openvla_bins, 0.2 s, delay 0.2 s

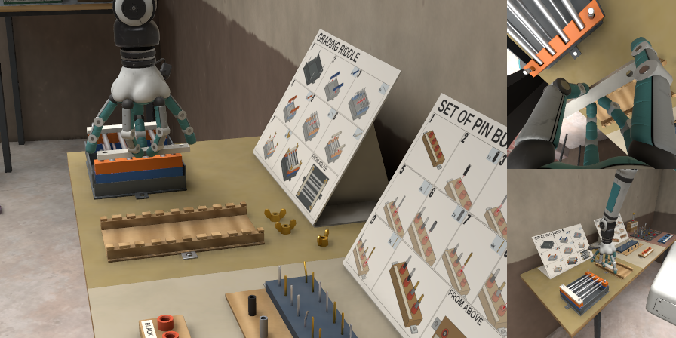R -195 -38 1502, 2 95 32, 25 31 -92, 21, tips 0 -20 146, 90 -29 145, 11 15 146, -11 15 146, -90 -30 145. Base. Camera 578, -1 -94 -33

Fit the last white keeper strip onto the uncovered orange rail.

122 121 150 128 128 128 10 128 128 128 127 128 128 128 128 128 127 128 129 128 128 128 128 128 128
